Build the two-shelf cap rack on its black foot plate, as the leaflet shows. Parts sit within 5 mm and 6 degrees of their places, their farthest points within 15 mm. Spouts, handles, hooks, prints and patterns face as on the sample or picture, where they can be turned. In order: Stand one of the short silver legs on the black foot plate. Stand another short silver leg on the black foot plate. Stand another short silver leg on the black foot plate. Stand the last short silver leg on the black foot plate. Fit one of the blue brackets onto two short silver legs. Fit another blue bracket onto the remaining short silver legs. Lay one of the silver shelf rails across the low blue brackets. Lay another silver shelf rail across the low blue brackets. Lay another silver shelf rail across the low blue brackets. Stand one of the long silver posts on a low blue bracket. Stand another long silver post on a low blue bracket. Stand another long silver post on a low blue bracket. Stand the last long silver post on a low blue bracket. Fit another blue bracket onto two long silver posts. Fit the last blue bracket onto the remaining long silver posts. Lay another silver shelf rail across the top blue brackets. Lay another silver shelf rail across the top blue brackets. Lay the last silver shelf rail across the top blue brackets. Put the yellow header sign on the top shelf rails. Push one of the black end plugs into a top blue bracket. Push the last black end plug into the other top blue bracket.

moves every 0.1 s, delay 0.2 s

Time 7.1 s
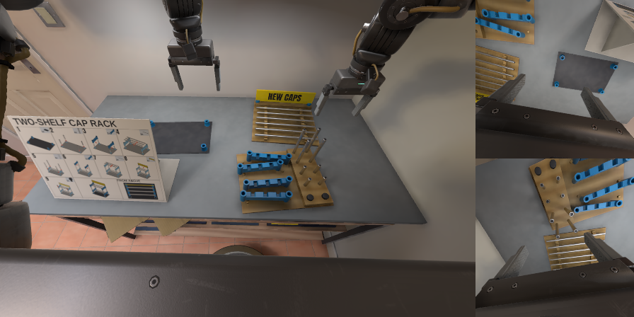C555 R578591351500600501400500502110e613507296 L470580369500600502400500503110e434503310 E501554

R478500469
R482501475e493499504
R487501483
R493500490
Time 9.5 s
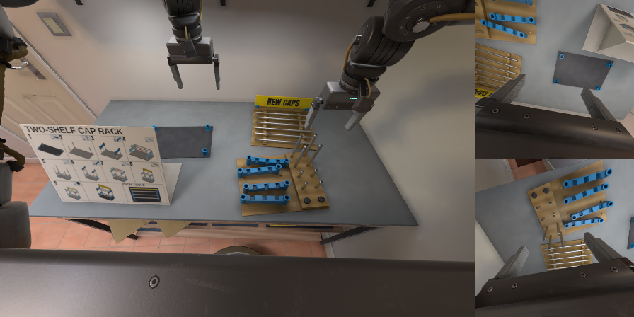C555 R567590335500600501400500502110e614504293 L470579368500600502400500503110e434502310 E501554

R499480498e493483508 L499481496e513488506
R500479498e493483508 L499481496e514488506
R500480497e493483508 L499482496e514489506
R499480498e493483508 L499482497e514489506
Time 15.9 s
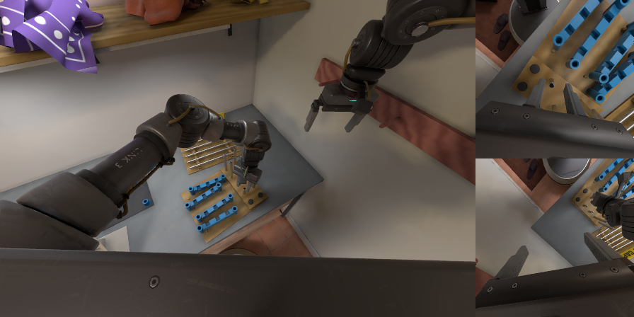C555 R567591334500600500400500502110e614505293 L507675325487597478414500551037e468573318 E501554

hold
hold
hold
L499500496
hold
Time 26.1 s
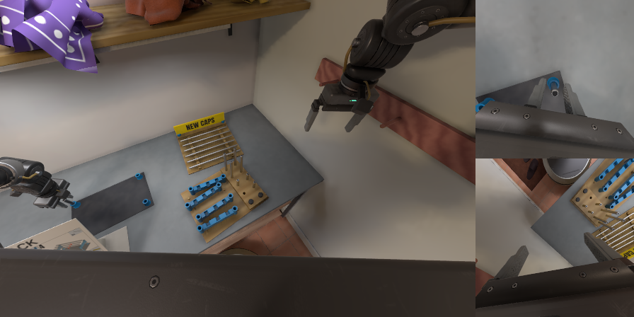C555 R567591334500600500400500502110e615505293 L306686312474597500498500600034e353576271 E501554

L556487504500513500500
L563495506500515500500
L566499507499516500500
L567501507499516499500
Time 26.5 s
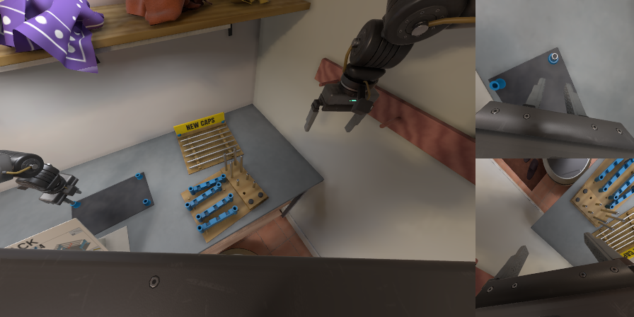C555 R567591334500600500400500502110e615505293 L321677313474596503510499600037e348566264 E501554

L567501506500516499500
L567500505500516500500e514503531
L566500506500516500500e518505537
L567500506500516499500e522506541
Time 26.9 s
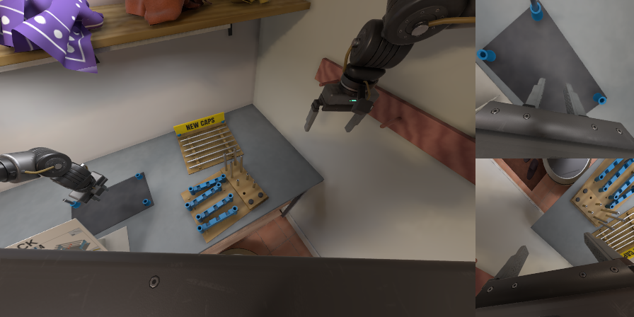C555 R567591334500600500400500502110e615505293 L353676317476596510536500593037e349566265 E501554

L567501506500516499500
L566500506500516500500
L567500506499516500500
L566500505499516500500
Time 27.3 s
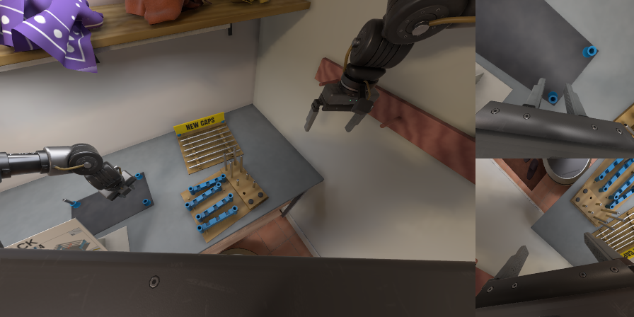C555 R567591334500600500400500502110e615505293 L382675320479596516558499582037e355567278 E501554

L568500506500516500500e546510548
L568500506500516500500e551508547
L567499506500516500500e553508542
L568499506500516500500e556509538
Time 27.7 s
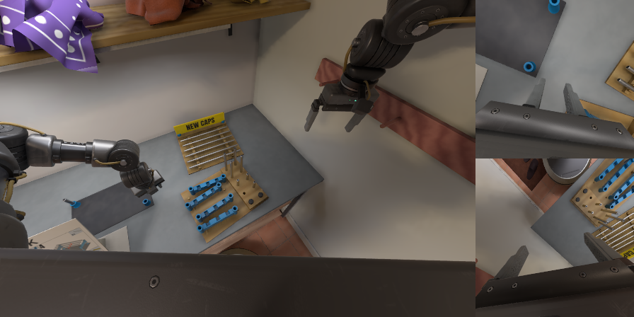C555 R567591334500600501400500502110e615505293 L411675324483597520575500566037e370572296 E501554

L567500505500515500500e556508533
L566500505500515500500e558506528
L567499505500516500500e559504524
L568499505500516500500e558504519
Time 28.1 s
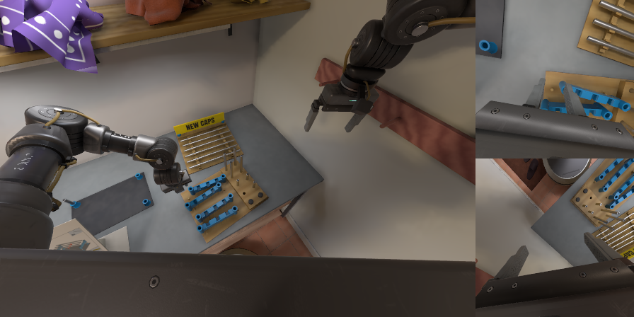C555 R567591334500600500400500502110e615505293 L440675327488597523589500546037e393575312 E501554

L567499504500516500500e556503514
L567499504500516499500
L567499504500516499500
L566498504500515500500
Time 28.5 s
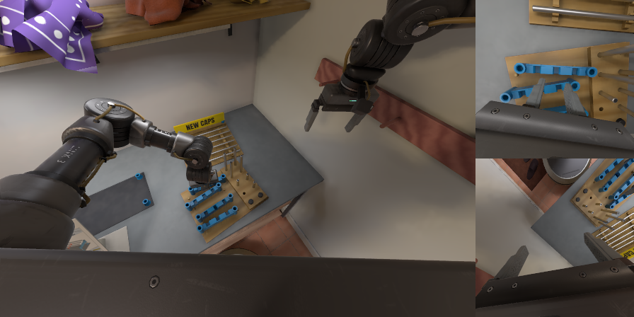C555 R567591334500600500400500502110e614505293 L469675330494597525597500523037e419577321 E501554

L567498504500515500500
L565499504500516500500
L562501504501515500500e549500493
L555503503501513499500e545500491
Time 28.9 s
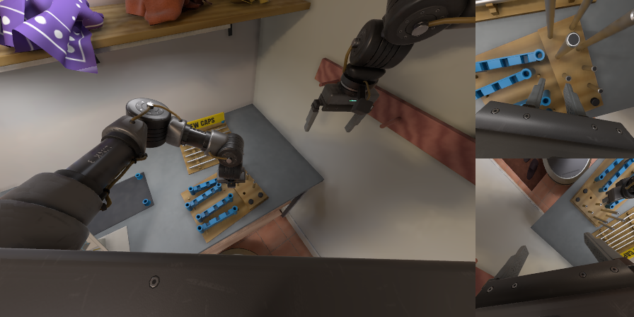C555 R567591334500600500400500502110e615505293 L498674333500597525600500500037e442578323 E501554

L540503502500510499500
L525503501500506499500
L512503500500503500500
hold
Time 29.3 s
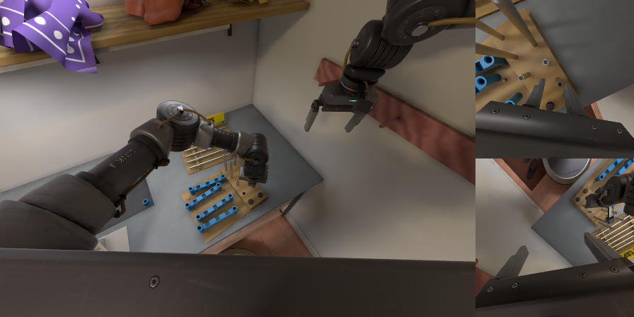C555 R567592334500600500400500502110e614505293 L517675335504597525599500483037e461578319 E501554

hold
hold
hold
hold
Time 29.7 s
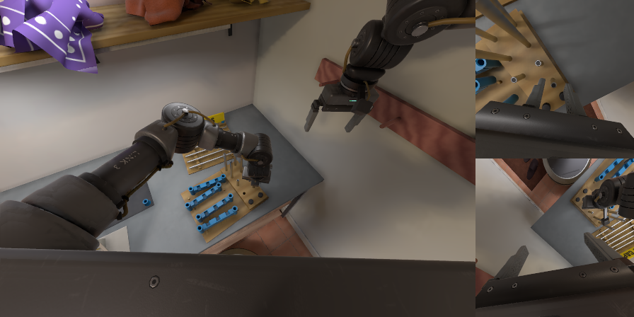C555 R567592334500600500400500502110e615505293 L521676335505597525598500481037e464578318 E501554

L498500498
L497500498
hold
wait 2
L500508499501500500500
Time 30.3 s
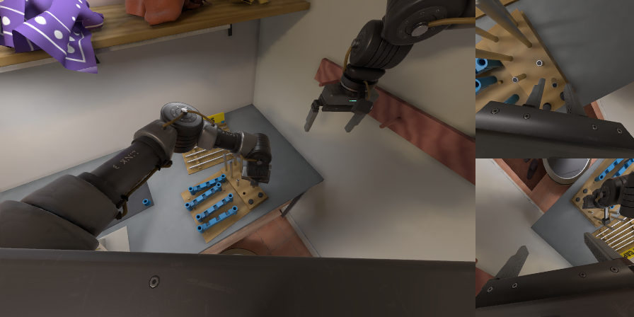C555 R567592334500600500400500502110e615505293 L520676335505597525598500481037e464578318 E501554

L501516500
L500520499
L500520498
L500518498
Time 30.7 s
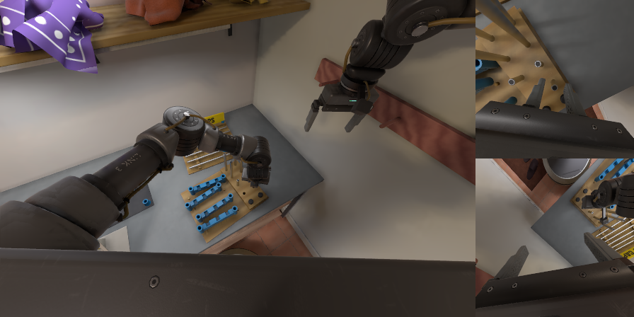C555 R567592334500600500400500502110e615505293 L521680336505597526598500481037e464580318 E501554

L499514498
hold
L500502498
hold
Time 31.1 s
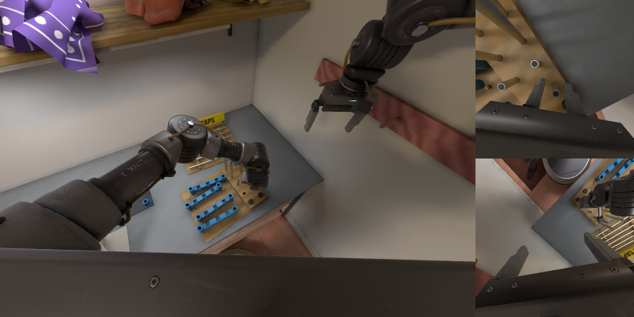C555 R567592334500600500400500502110e615505293 L521687336505597526598500481037e465585316 E501554

L499500498500499500463
L499500498
hold
hold
hold
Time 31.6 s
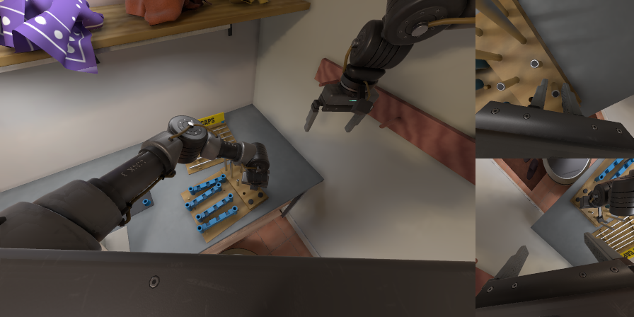C555 R567592334500600500400500502110e615505293 L521687336505597526598500481020e465586315 E501554

hold
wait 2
L499489498
L499478498
L494471499500499500500
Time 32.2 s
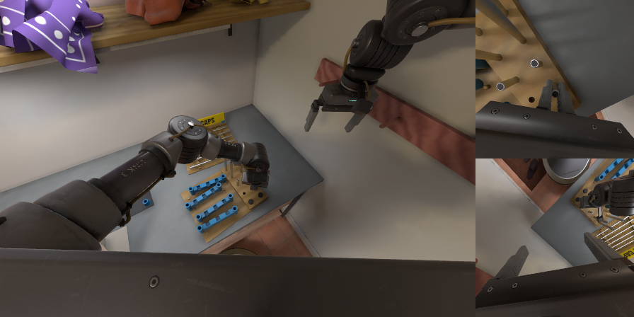C555 R567592334500600500400500502110e615505293 L521687335505597526598500481011e465586315 E501554

L486469499500496500500
L470467502500491500500
L456467504500488501500
L448465505499486501500e458473513
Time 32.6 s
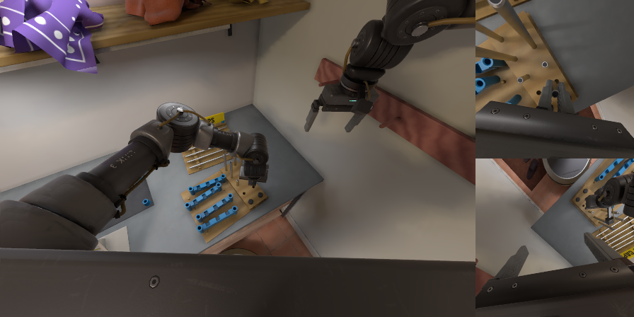C555 R567592334500600500400500502110e614505293 L517674336505596526599499485011e461578319 E501554

L446465504499485500500e460463511
L446465504500485500500e461457508
L446468504500484501500e463458505
L444486504499484501500e460478499
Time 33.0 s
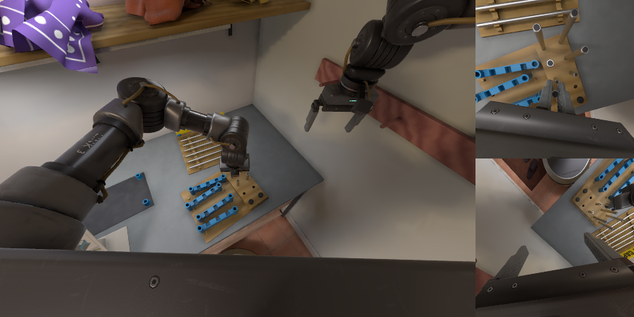C555 R567591334500600500400500502110e615505293 L495658338499596527600499506011e445566324 E501554

L440506504499483501500
L437516504500482501500
L437516505500482500500
L437515505500483500500
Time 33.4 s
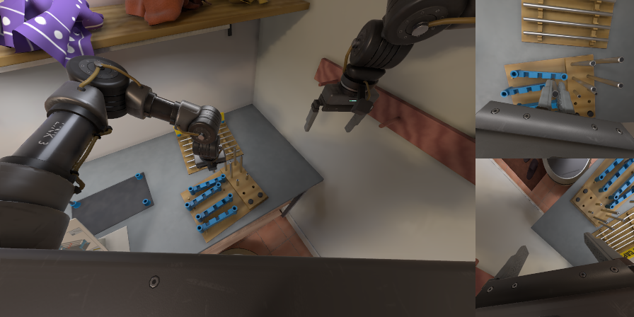C555 R567591334500600501400500502110e614505293 L470655341492597525595500530011e426555325 E501554

L438513505500482500500
L438512504500482501500
L437513504500482501500
L437514504500483500500
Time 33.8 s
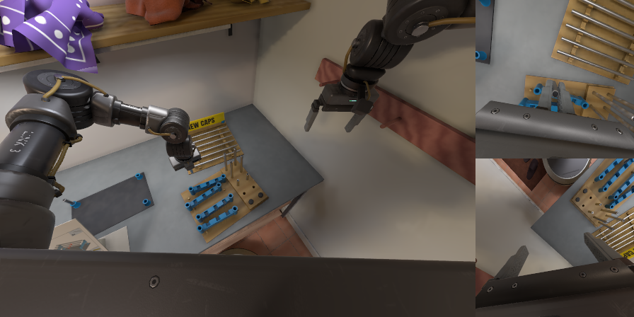C555 R567591334500600500400500502110e615505293 L443661344486597522584500554011e405559320 E501554

L438514504500483500500
L438513505501482501500
L438512505501482501500
L439512504500482500500e483507487
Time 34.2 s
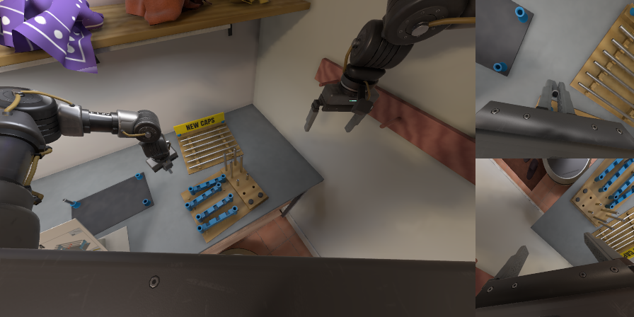C555 R567591334500600500400500502110e615505293 L416667346481597517567500574011e386563311 E501554

L440512504500483500500e488506490
L445511504501484500500
L450510503501486501500
L463508501500490501500
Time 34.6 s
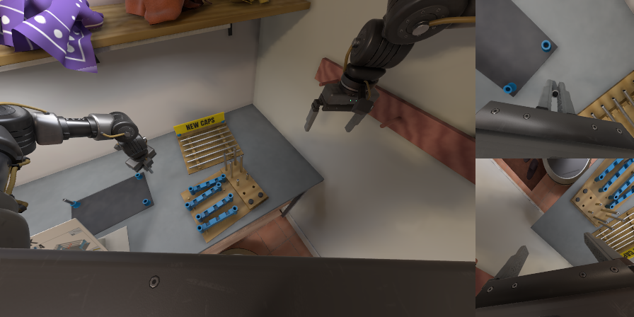C555 R567591334500600501400500502110e615505293 L389672349477597511545500589011e375565303 E501554

L476505500500493500500
L489502499
hold
hold
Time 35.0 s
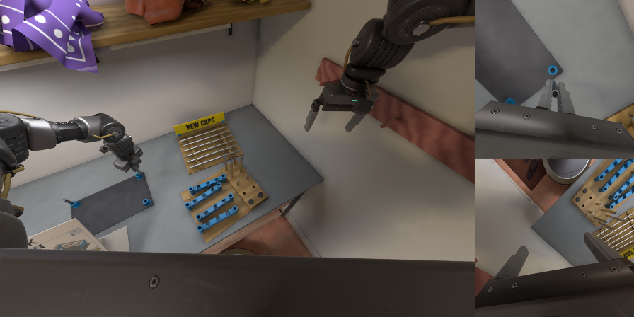C555 R567591334500600501400500502110e615505293 L375675350475597508532500595011e371567299 E501554

hold
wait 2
L501500498
L502500499
hold
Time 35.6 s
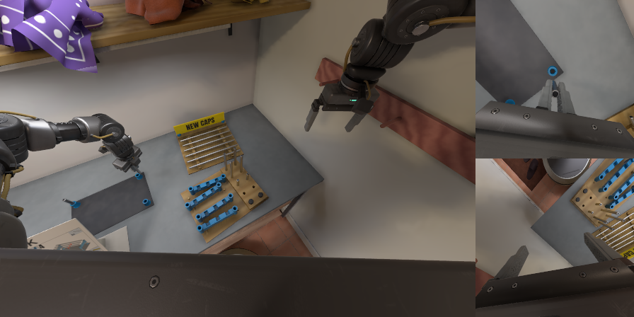C555 R567591334500600500400500502110e615505293 L375675350475597508532500595011e371567298 E501554

hold
hold
L490503498
L482507499
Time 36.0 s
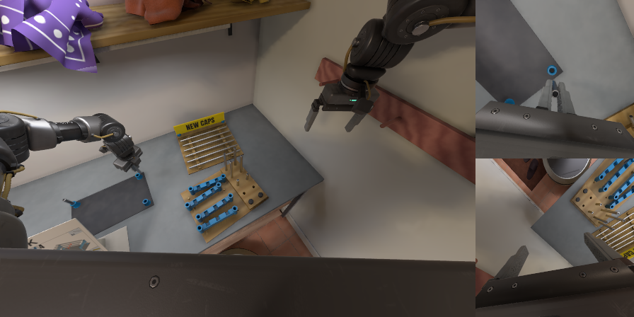C555 R567591334500600500400500502110e615505293 L375675350475597508532500595011e371567299 E501554

L483513499
L489516499
L495516498500499501500
L499514498
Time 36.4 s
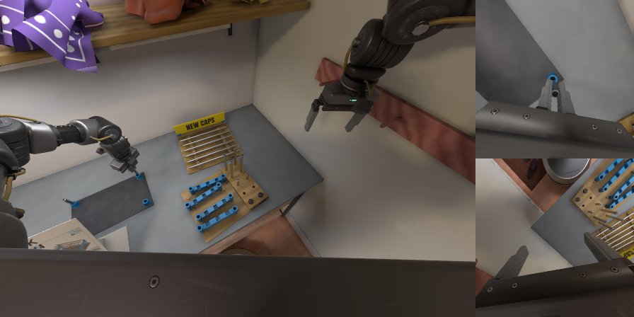C555 R567591334500600501400500502110e615505293 L369679351475597508532500595011e371569298 E501554

L501514498
L501515498
L500518498
L499518498
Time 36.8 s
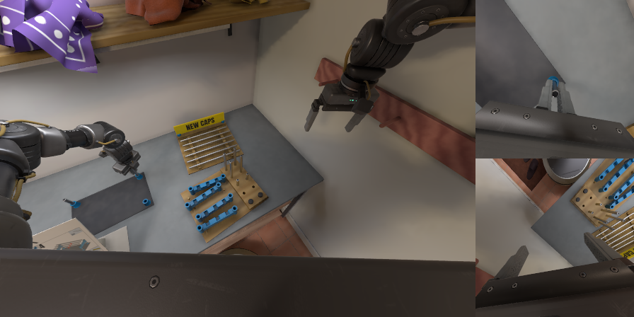C555 R567591335500600501400500502110e614505293 L368684351474596508531500595011e372574299 E501554

L499511498
L500504498
hold
hold
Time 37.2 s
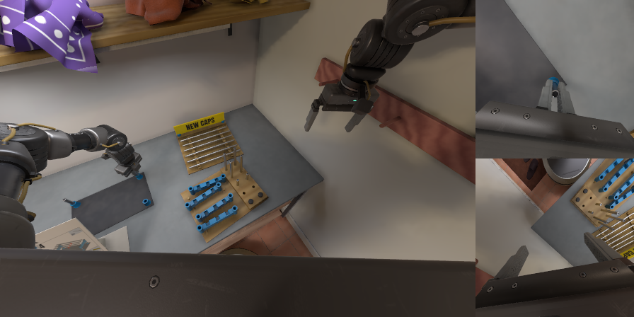C555 R567591334500600501400500502110e614505293 L368687351474596508531500595011e374576299 E501554

L501502498
L501502499500500500523
hold
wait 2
L501500498
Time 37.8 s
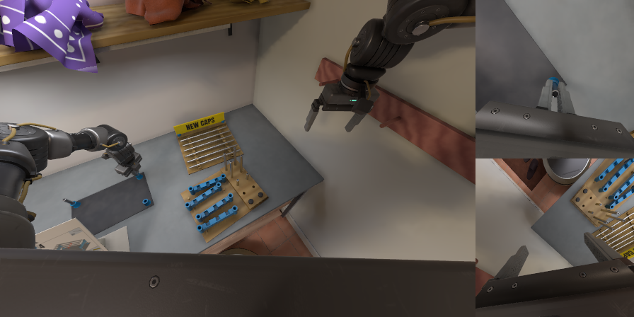C555 R567591334500600501400500502110e614505293 L369687351474596508531501595015e374576300 E501554

hold
L500497497
L500487498e508494508
L503477498500501500503e505486508
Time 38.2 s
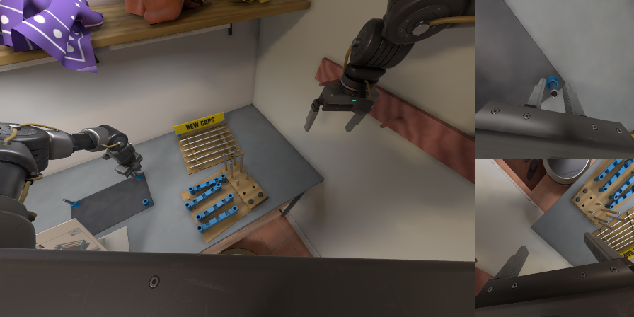C555 R567591334500600500400500502110e615505293 L369688351475596508531500595034e375576299 E501554

L517471496500504501500
L534471494501508502500
L549476494501512502500
L558483493501514503500
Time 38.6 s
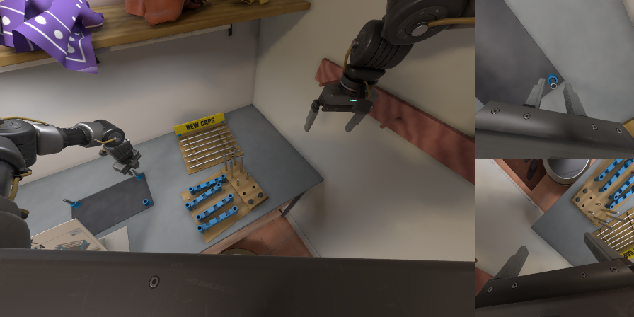C555 R567592334500600500400500502110e615505293 L372680350474596509534500594037e372570299 E501554

L562487493501515503500
L563488493502515503500e536496528
L562489492502515503500
L562488492502515503500
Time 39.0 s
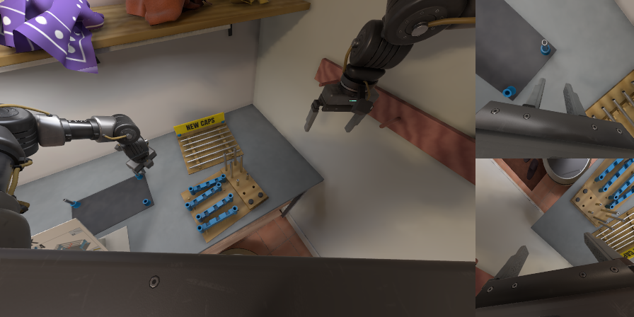C555 R567591334500600500400500502110e615505293 L392671349473595515549500587037e377566304 E501554

L563487492502515503500
L562488492502514503500
L563488492502514502500e555497523
L563488492502515502500e559491521
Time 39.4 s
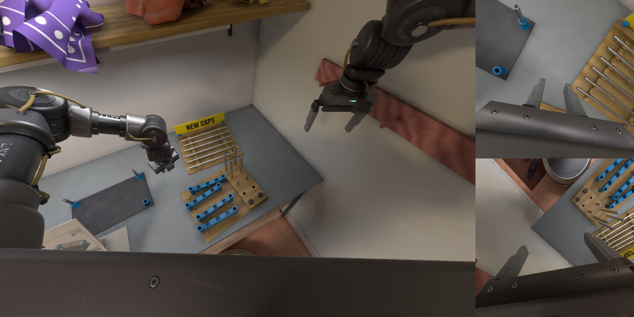C555 R567592334500600500400500502110e615505293 L422665346474593526570500572037e393564314 E501554

L563487492503515502500e561487518
L563487492503514502500e565483514
L562486492503514502500e564483508
L563486491503515502500e559489502
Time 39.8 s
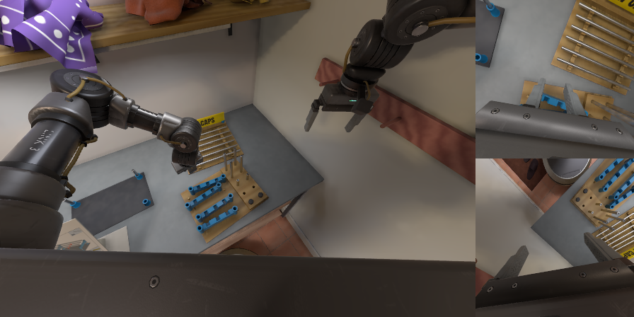C555 R567591334500600500400500502110e615505293 L449659343478591535584500554037e417560323 E501554

L563485491503515501500e558485498
L561487492503514501500e556485494
L553509493503512501500e544509493
L543535493502510500500e528537494
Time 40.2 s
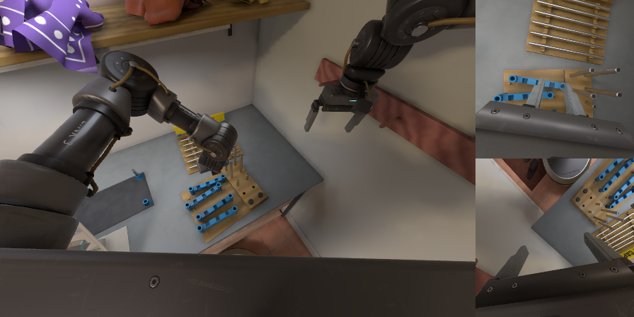C555 R567592334500600500400500502110e614505293 L476654341484589543594500535037e446552325 E501554

L531547495502508500500e517549494
L520546497502506500500e504553494
L513536496e497543495
L507525496500502500500e494531496
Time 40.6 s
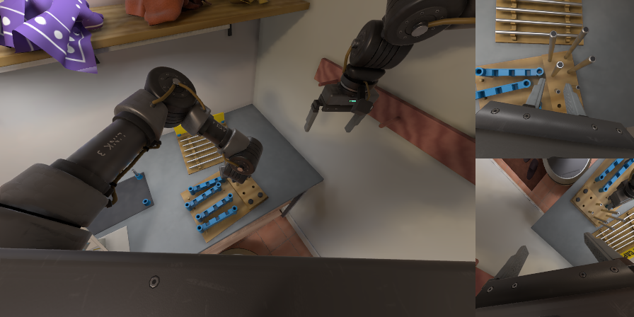C555 R567591334500600501400500502110e614505293 L496664339490587548598501520037e462562322 E501554

L503513497e492517499
Le493506501
hold
hold
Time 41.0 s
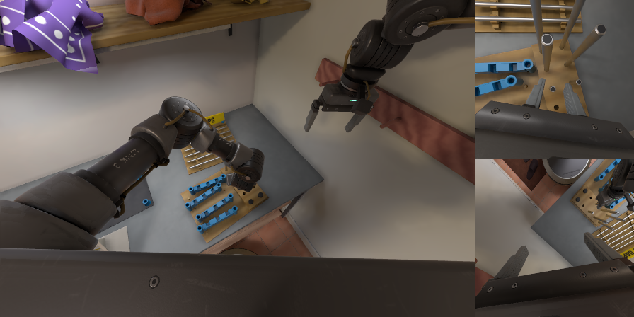C555 R567591334500600500400500502110e615505293 L501675339492587549599501516037e463575319 E501554

hold
hold
L498500497
hold
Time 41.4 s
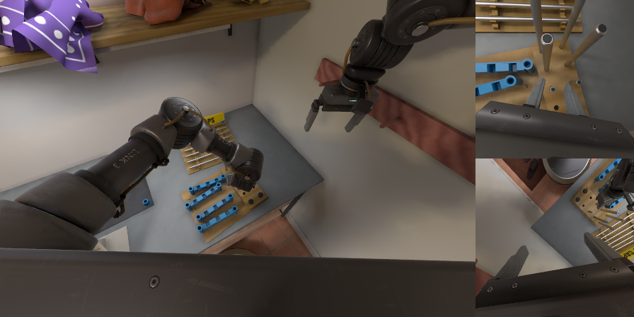C555 R567591334500600500400500502110e615505293 L500675339492587549599500516037e463575319 E501554

hold
hold
L500508498e493512499
L500516498e488522498
